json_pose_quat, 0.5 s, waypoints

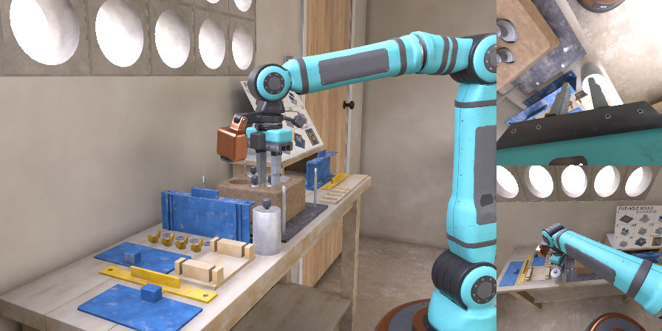R 555 288 150, 0 0 -100, -85 52 0, 34. Camera 304 1252 385, 29 -94 -20, -96 -30 -1
{"arm": {"position": [0.555, 0.288, 0.150], "rotation": [0.001, -0.488, 0.873, 0.002], "gripper": 0.034}}

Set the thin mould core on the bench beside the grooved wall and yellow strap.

{"arm": {"position": [0.584, 0.140, 0.161], "rotation": [0.001, -0.619, 0.786, 0.002]}}
